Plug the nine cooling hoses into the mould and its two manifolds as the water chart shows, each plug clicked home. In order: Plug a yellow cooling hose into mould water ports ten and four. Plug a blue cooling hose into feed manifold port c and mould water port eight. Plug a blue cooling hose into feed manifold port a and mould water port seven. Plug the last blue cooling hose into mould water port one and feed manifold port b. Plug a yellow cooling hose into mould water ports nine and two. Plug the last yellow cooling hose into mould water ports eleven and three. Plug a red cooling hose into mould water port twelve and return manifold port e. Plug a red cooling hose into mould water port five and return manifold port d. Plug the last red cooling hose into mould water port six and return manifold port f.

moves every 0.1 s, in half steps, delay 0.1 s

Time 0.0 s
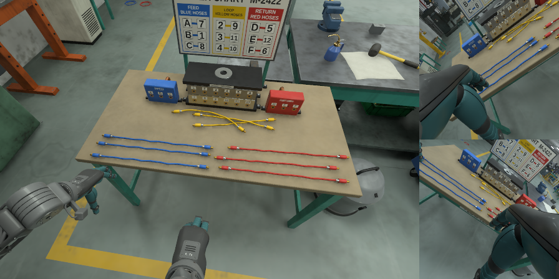C554 R490637268501600500515500599096t515488623i521606624m504606625r487607622e550583179 L417653310500600500486500401096t515512623i521394624m504394625r487393622e348615222

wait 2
Li501500500r500511501
Li502500500m501500500r500542494
Lm502500500r502564467
Li502500500r503553448
Lr503526454
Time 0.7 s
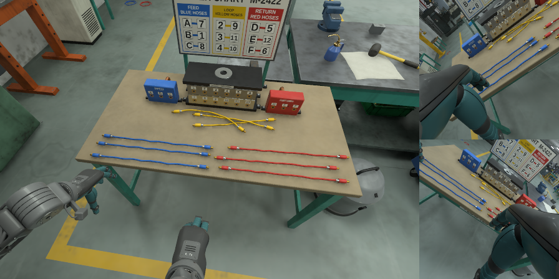C554 R490637268501600500515500599096t515488623i521606624m504606625r487607622e550583178 L417653310500600500486500401096t515512623i523395624m505394625r488435615e348615222

Lr501503475
Lr500500492
Lr500499496
Lr500500498
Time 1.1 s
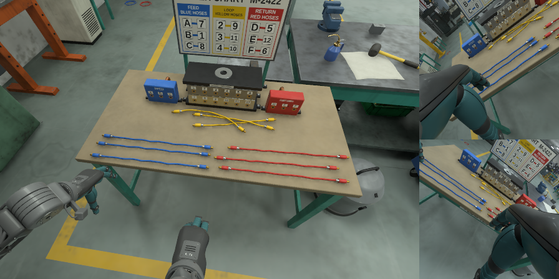C554 R490637268501600500515500599096t515488623i521606624m504606625r487607622e550583178 L417653310500600500486500401096t515512623i524395624m506394625r490460568e348615222

Ri501500500r500489501
Ri502500500m501500500r500458494
Rm502500500r502436467
Rm502500500r503447447
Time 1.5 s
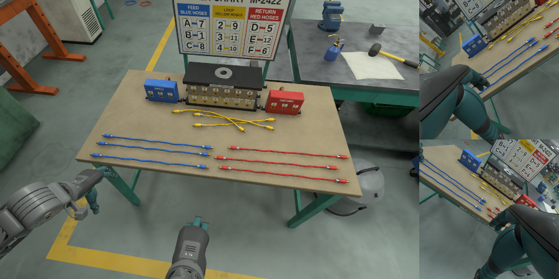C554 R490637268501600500515500599096t515488623i522605624m504606625r487579621e550583178 L417653310500600500486500401096t515512623i524395624m506394625r490460566e348615222

Ri501500500r502475456
Rr501496477
Rr500499493
Rt500501500i500499500m500499500r500500495 Lt500499500i500501500m500501500
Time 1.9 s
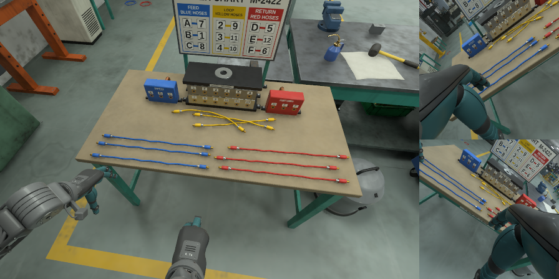C554 R490637268501600500515500599096t515488623i524605624m506606625r490540571e550583178 L417653310500600500486500401096t515512623i524395624m506394625r490460566e348615222

R504486518500504500500t500512501i500485501m500488500 L497482503498494501500t500488501i500515501m500512500
R508466546499512498500 L490452509494486500500
R513450569499518496500t500514501i500487500m500488500 L486426517490480501500t500486501i500513500m500512500
R514444577499518496500t500512500i500489500m500488500 L483416518488476502500t500488500i500511500m500512500e519494553
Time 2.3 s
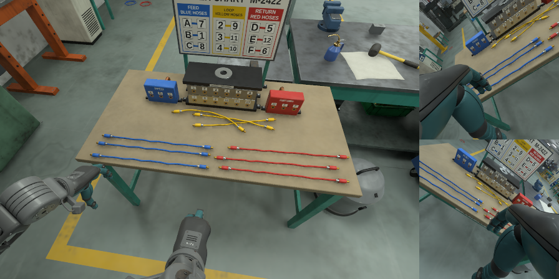C554 R491632274502600499521500598080t515499624i524591625m506596625r490540567e549586181 L416646311501600497492497400080t515501624i524409625m506404625r490460566e350616223

R515442575499518496500t500513500i500488500m500488500 L485418517486476502500t500487500i500512500m500512500e511490568
R512444572499518498500t500513500i500488500m500488500 L484422516489478504500t500487500i500512500m500512500e504484574
R510460551499514498500t500512500i500488500m500488500 L489444512490484503500t500488500i500512500m500512500e501486556
R505482523t500510500i500489500m500488500 L495474504t500490500i500511500m500512500e499490530
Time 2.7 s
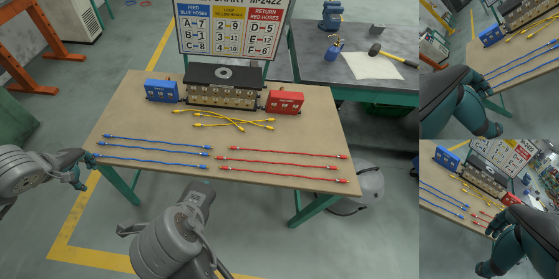C554 R494621289503600498534500594051t515513624i524578625m506582625r490540566e542596197 L413630314500599489509489401051t515487624i524422625m506418625r490460566e352614235

Rt500509500i500495500m500488500 L499496498498498501500t500491500i500505500m500511500
Rt500504500i500496500m500495500 Lt500496500i500504500m500505500
Rt500503500i500498500m500496500 Lt500497500m500504500
Rt500499500i500499500m500499500 Lt500501500i500501500m500501500
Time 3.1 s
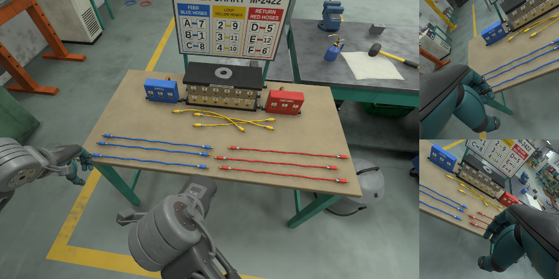C554 R494620290504600498535500594032t515523624i524570625m506570625r490540566e540597201 L412628314500599488511488401033t515478624i524430625m506430625r490460566e352613239

Rt501510498i500495499m500493498r500501498 L503498501t501489498i499506499m500506498r500500498
Rt500501500i500499500m500499500r500500499 L509492503501502497500t500499500i500501500m500501500r500500499e496496514
Rt501511498i499494499m500495499r500500498 L519484507501502496500t501488498i499506499m500506499r500500499e492490528
Rt499498501i500502501m500503501r500500501 L524474509500502494500t499503501i500498501m501498501r500500501e487482540
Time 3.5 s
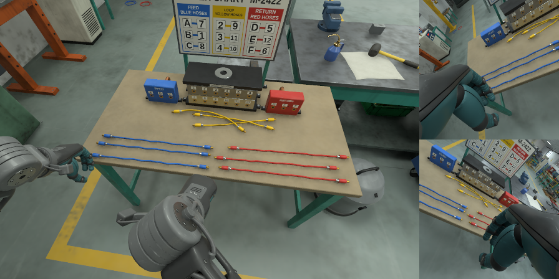C554 R494620290504600498535500594024t516527624i524567625m506566625r490540565e540597201 L414627314501599488510488401024t516472624i523434625m506433625r490460565e352612240

Ri500502500 L530468509500504494500i500498500e486476548
Rt499495501 L532464509500504492500e481470559
L532462507500504492500e477462566
L527460506498502494500e474454571
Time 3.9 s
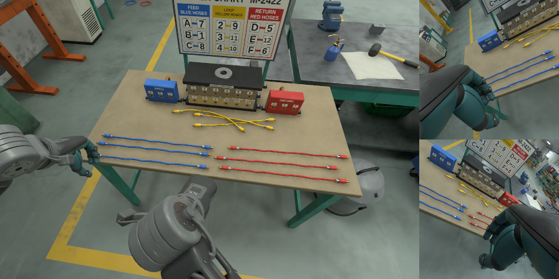C554 R494620290504600498535500594027t515526624i523568625m506568625r490540566e540597200 L420620316506599488507488401027t515474625i523432625m507432625r490460566e349607250

L520462504495500497500e473444574
L512462505493498498500e470436572
L501464504492494501500e467428569
L489466504490490503500e466424565
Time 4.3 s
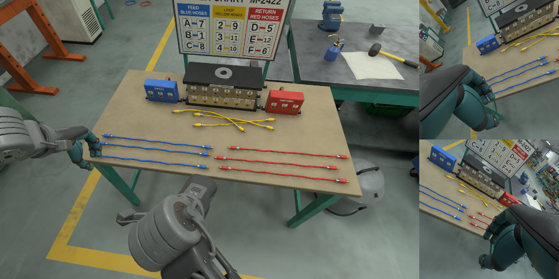C554 R494620290504600498535500594028t515525624i523568625m506568625r490540566e540597200 L424612317507599485507485401028t515475625i523432625m507432625r490460566e344596265

L479468507491488505500e466420557
L471470507491484505500e467420548
L464472507490482507500e466420540
L458472507490480507500e470424532
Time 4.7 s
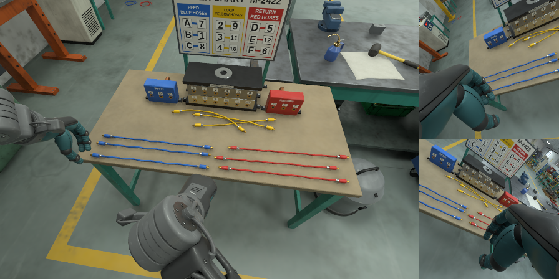C554 R494620290504600498535500594028t515525624i523568625m506568625r490540566e540597200 L419606318506598480518479404028t515475625i523432625m507432625r490460566e336579278

L458472507492478507500e472430524
L460476506494480506500e474438517
L464478505494482506500e479446513
L468482504495484506500e483458507
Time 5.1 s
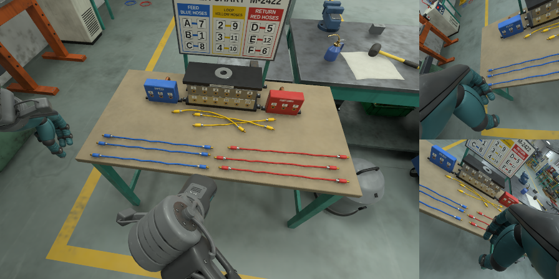C554 R494620290504600498535500594028t515525624i523568625m506568625r490540566e540597200 L410601319504597475533475409028t515475625i523432625m507432625r490460566e330565283

L478486503497488503500e489472504
L486492502499492503500e492482502
Le499492503
hold
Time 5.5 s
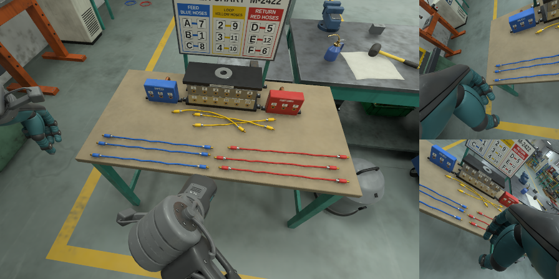C554 R494620290504600498535500594028t515525624i523568625m506568625r490540566e540597200 L406598320504596474541475412028t515475625i523432625m507432625r490460566e327558284

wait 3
R498500501
R497498503e502496506
R494496508e505494515
R490494516501500502500e507492523 L500500500
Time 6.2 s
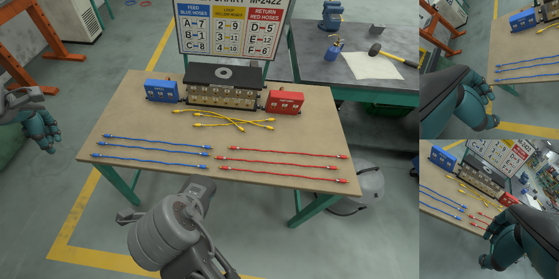C554 R494619291504600498535500594028t515525624i523568625m506568625r490540566e540597201 L406598319503596474541475412028t515475625i523432625m507432625r490460566e327558284

R485492519e508490531
R482490522501498504500e510484539
R483488526e512480544
R484486530499500503500e512476551
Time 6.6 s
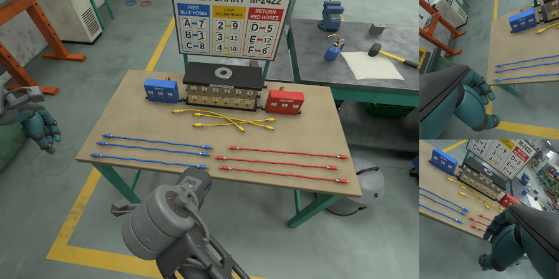C554 R491618294502600499535500594028t515525624i523568625m506568625r490540566e542594207 L406598320503596474541475412028t515475625i523432625m507432625r490460566e327558284

R485484532499502503500e513470555
R489482533e516464556
R494480533498504501500e516458558
R498478534497506499500e514452557
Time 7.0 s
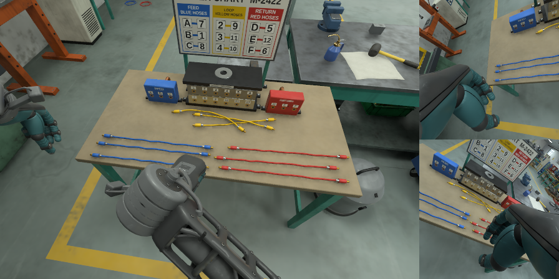C554 R488615301501600498535501594028t515525624i523568625m506568625r490540566e544588219 L406598319503596474541475412028t515475625i523432625m507432625r490460566e327558284

R505476534499508496500e514448552
R510476532499508496500e515446548
R517476533499510496500e516444543
R520474531499512496500e514442538
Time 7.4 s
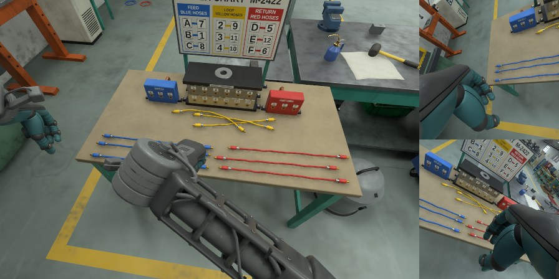C554 R489610308503600497541501591028t515525624i523568625m506568625r490540566e547578230 L406598319503596474541475412028t515475625i523432625m507432625r490460566e327558284

R524472528499514496500e512444532
R527472525501514496500e510448526
R528474523501512496500e509452522
R525474519501512496500e509458516
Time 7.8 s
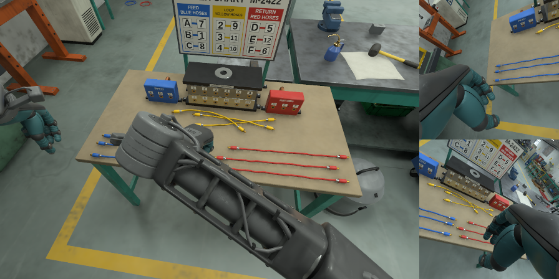C554 R494604314505600497549500587028t515525624i523568625m506568625r490540566e550566237 L406598320503596474541475412028t515475625i523432625m507432625r490460566e327558284

R524478516501512497500e506462513
R519482513501510497500e505470509
R515486508499506498500e504480505
R508490506499504498500e502484506
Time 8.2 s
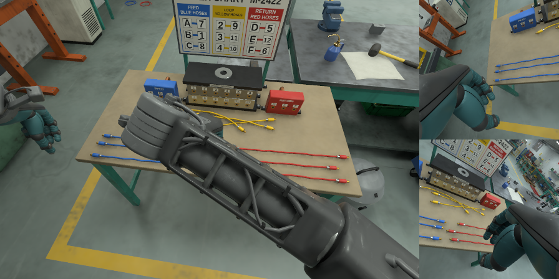C554 R499600318507600497557499582028t515525624i523568625m506568625r490540566e551558240 L406598320503596474541475412028t515475625i523432625m507432625r490460566e327558284

hold
hold
hold
R500500500 B501500500
B506500499
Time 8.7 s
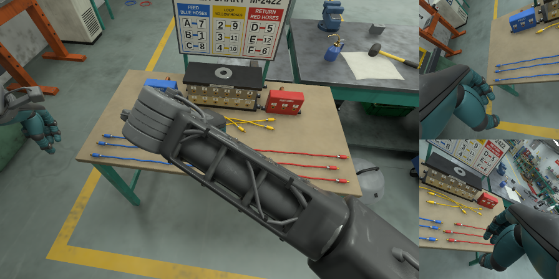C554 R500598318508600496558498581028t515525624i523568625m506568625r490540566e551556241 L406598319503596474541475412028t515475625i523432625m507432625r490460566e327558284

B513500497
B522500494
B531500492
B540501490
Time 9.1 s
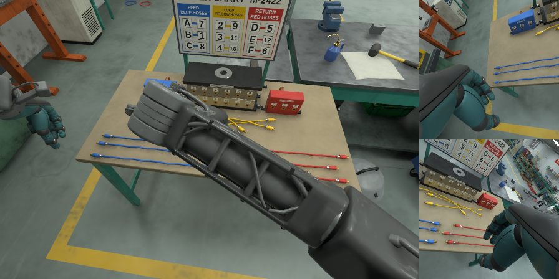C554 R502598322508600496559498581028t515525624i523568625m506568625r490540566e553556245 L407598324503596474540475412028t515475625i523432625m507432625r490460566e329558290

B547502489
B553502487
B558502485
B563502484
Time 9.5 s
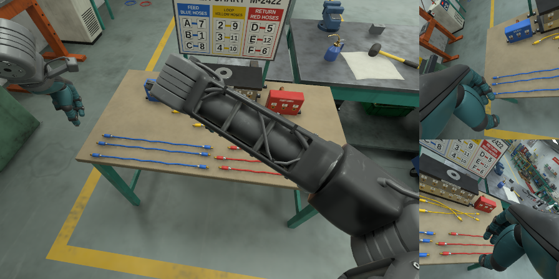C554 R508598339508600496561498579028t515525624i523568625m506568625r490540566e556556259 L414598344502596474537475411028t515475625i523432625m507432625r490460566e334558312

B567504483
B570506483
B571506482
B571506482
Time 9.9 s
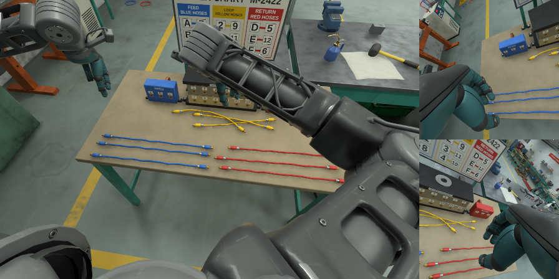C554 R518598362508600496565498576028t515525624i523568625m506568625r490540566e562556281 L424598372501596474533475409028t515475625i523432625m507432625r490460566e343558344

B571508482
B569509483
B566509484
B562509484
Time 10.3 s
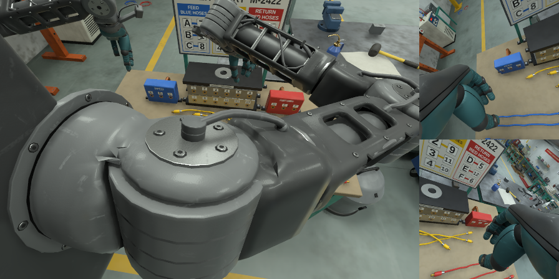C554 R528598388507600495569498572028t515525624i523568625m506568625r490540566e568556304 L435598402500596474528475407028t515475625i523432625m507432625r490460566e352558378

B558509485
B552509486
B546509488
B538508490
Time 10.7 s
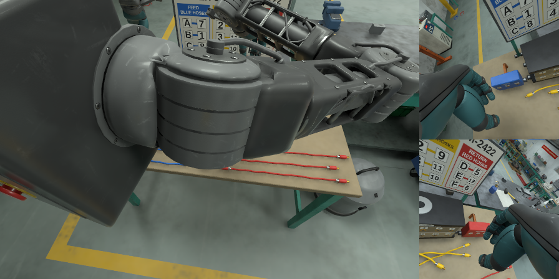C554 R537598408507600495572498569028t515525624i523568625m506568625r490540566e573556322 L444598427499596474524475406028t515475625i523432625m507432625r490460566e361558407

B531506492
B523505494
B515503496
hold
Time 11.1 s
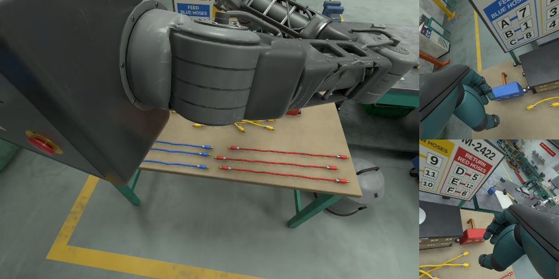C554 R542598420507600495574498567028t515525624i523568625m506568625r490540566e575556333 L450598441498596474521475406028t515475625i523432625m507432625r490460566e365558423

hold
hold
hold
hold
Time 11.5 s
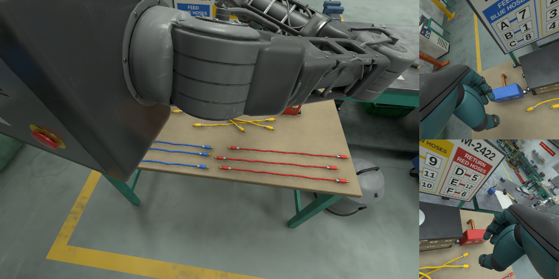C554 R542598421507600495574498567028t515525624i523568625m506568625r490540566e576556334 L450598442498596473521475406028t515475625i523432625m507432625r490460566e366558424

hold
hold
R500504500 L500504500
R500510500e500510500 L500510500e500510500
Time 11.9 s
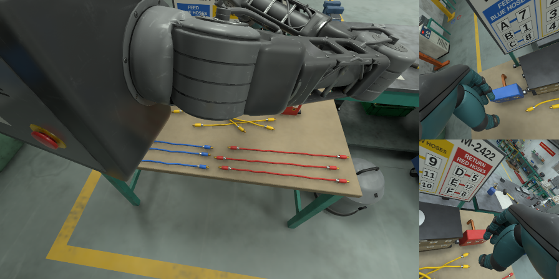C554 R542598421507600495574498567028t515525624i523568625m506568625r490540566e576556334 L450598442498596474521475406028t515475625i523432625m507432625r490460566e366558424

R500518500e500520500 L500518500e500520500
R500526500e500528500 L500526500e500528500
R500534500e500534500 L500534500e500534500
R500542500e500540500 L500542500e500540500
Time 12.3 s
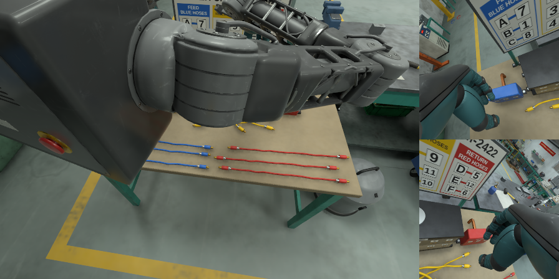C554 R542603421507600495574498567028t515525624i523568625m506568625r490540566e576560334 L450603442498596474521475406028t515475625i523432625m507432625r490460566e366561424

R500548500e500544500 L500548500e500544500
R500554500e499548498 L500554500e499548498
R500548500e499544498 L500548500e499546498
R499538498e500538500 L499538498e500538500
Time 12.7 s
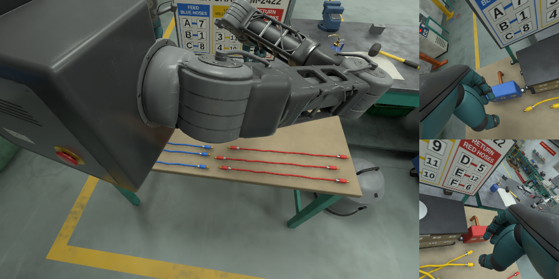C554 R542614421507600495574498567028t515525624i523568625m506568625r490540566e575569334 L450614442498596474521475406028t515475625i523432625m507432625r490460566e366571424

R500536500e500538500 L500534500e500536500
R500538500e500538500 L500536500e500538500
R500540500e500538500 L500540500e500538500
R500538500e500538500 L500540500e500538500
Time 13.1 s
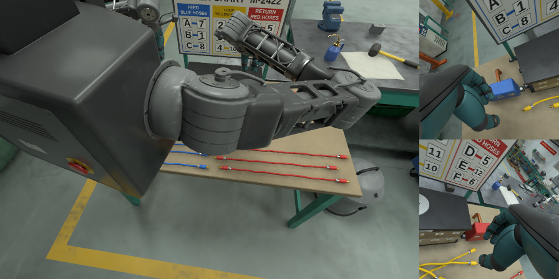C554 R542621421507600495574498567028t515525624i523568625m506568625r490540566e575577334 L450621442498596474521475406028t515475625i523432625m507432625r490460566e366579424

R500538500e500538500 L500538500e500538500
R500538500e500538500 L500538500e500538500
R500536500e501538502 L500536500e501538502
R500540500e500542500 L500538500e500542500
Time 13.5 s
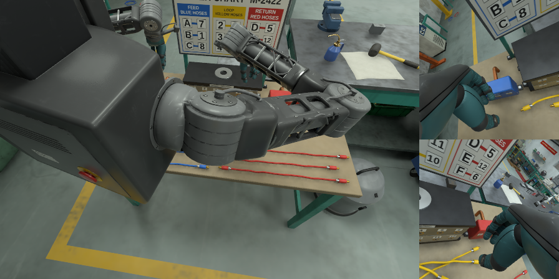C554 R542630421507600495574498567028t515525624i523568625m506568625r490540566e575585334 L450630442498596474521475406028t515475625i523432625m507432625r490460566e366587424

R500540500e500542500 L500540500e500542500
R500540500e500540500 L500542500e500540500
R500540500e500540500 L500540500e500540500
R500540500e500540500 L500538500e500540500
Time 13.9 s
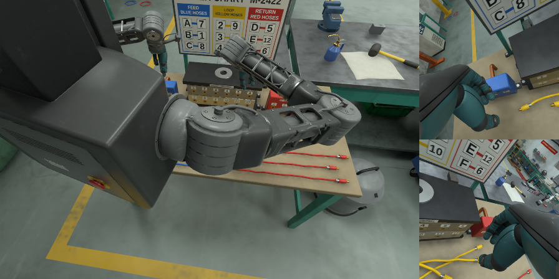C554 R542638421507600495574498567028t515525624i523568625m506568625r490540566e575594334 L450638442498596474521475406028t515475625i523432625m507432625r490460566e366596424

R500540500e500540500 L500540500e500540500
R500538500e500540500 L500540500e500540500
R500542500e500540500 L500542500e500540500
R500542500e500540500 L500542500e500540500
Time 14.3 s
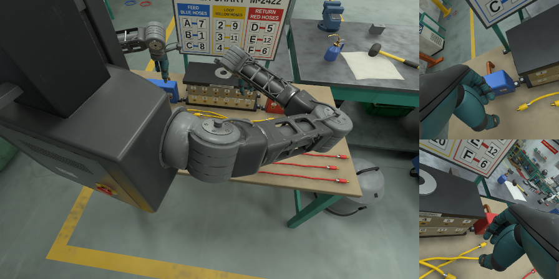C554 R542647421507600495574498567028t515525624i523568625m506568625r490540566e575602334 L450647442498596474521475406028t515475625i523432625m507432625r490460566e366604424

R500540500e500540500 L500540500e500540500
R500540500e500540500 L500540500e500540500
R500540500e500540500 L500538500e500540500
R500540500e500540500 L500540500e500540500
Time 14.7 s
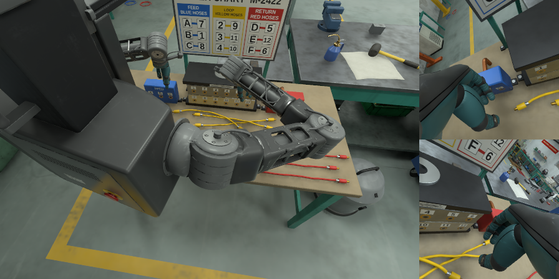C554 R542655421507600495574498567028t515525624i523568625m506568625r490540566e575611334 L450655442498596474521475406028t515475625i523432625m507432625r490460566e366613424

R500538500e500540500 L500540500e500540500
R500538500e500540500 L500540500e500540500
R500540500e500540500 L500540500e500540500
R500542500e500540500 L500540500e500540500
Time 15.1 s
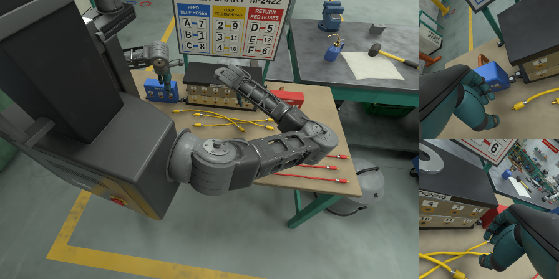C554 R542664421507600495574498567028t515525624i523568625m506568625r490540566e575619334 L450664442498596474521475406028t515475625i523432625m507432625r490460566e366621424

R500542500e500540500 L500540500e500540500
R500538500e500540500 L500538500e500540500
R500538500e500540500 L500538500e500540500
R500536500e501538502 L500536500e501538502
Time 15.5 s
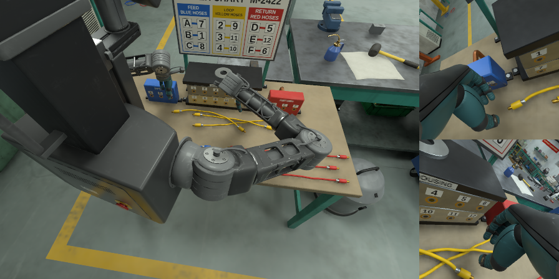C554 R542672421507600495574498567028t515525624i523568625m506568625r490540566e575628334 L450672442498596474521475406028t515475625i523432625m507432625r490460566e366630424

R500530500e501538502 L500530500e501536502
R500520500e501528502 L500522500e501528502
R498512501e500516500 L500512500e500516500
hold
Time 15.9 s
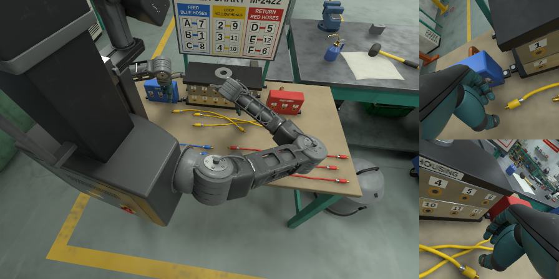C554 R542678421507600495574498567028t515525624i523568625m506568625r490540566e576635334 L450678442498596474521475406028t515475625i523432625m507432625r490460566e366637424

hold
hold
hold
R502504499 L502506499503500501500
R506520494500502500500 L510520501515502503500e506488506
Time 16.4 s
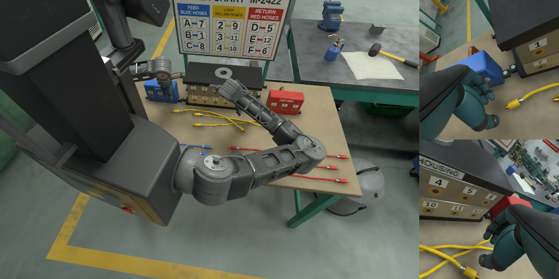C554 R542678421507600495574498567028t515525624i523568625m506568625r490540566e576636334 L450678442498596474521475406028t515475625i523432625m507432625r490460566e366637424

R511536491503502501500 L515536503531506505500e514486508
R512542489503504501500 L516542504538506506500e519498505
R513538490 L515542503535506505500
R509524495 L510526501521504504500
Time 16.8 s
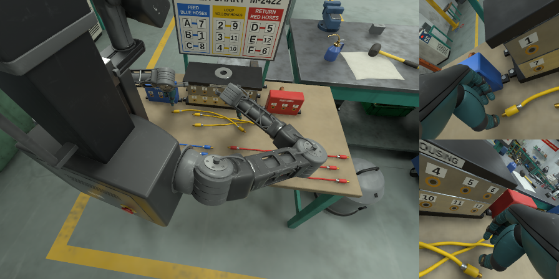C554 R544684419507600496575498566028t515525624i523568625m506568625r490540566e576638332 L452684443494599492519493402028t515475625i523432625m507432625r490460566e368636425

R502508499
hold
hold
R486526487502494499500 L514526501502506499500
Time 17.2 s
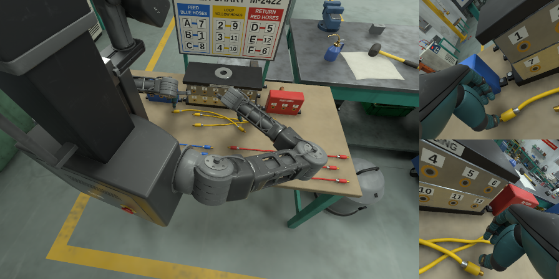C554 R545687419507600496576498565028t515525624i523568625m506568625r490540566e576639330 L454687444492600501517502401028t515475625i523432625m507432625r490460566e370637425

R474552478502488499500 L527552503502512499500
R476564479500488500500 L523564500500512500500
R487558489 L514560501
R494546497501498502500e498510497 L505546501500502500500e507512496
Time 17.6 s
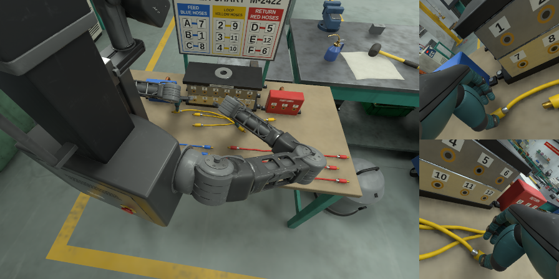C554 R541695416507600497571497570028t515525624i523568625m506568625r490540566e576642328 L458696444492600502511503401028t515475625i523432625m507432625r490460566e372641425

R496534498499498503500 L499532498
R501516497 L499516498
R501510497 Lt501500500
hold
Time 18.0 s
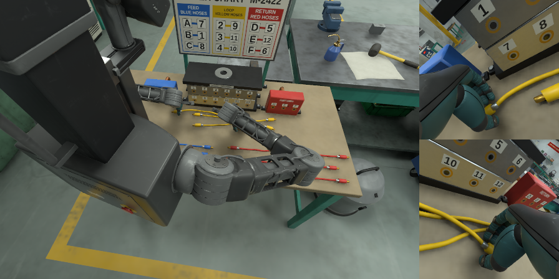C554 R540702415506600497570498571028t514525624i523568625m506568625r490540566e576643328 L459702445493600502510503401028t514475624i523432625m507432625r490460566e373643424

Rt501501500
Lt503500500
Rt502501500 L497510499
R498508497t501505500i500496500m500495500 L499510498t502495500i500504500m500505500
Lt502496500
Rm500495500 Li500504500m500505500
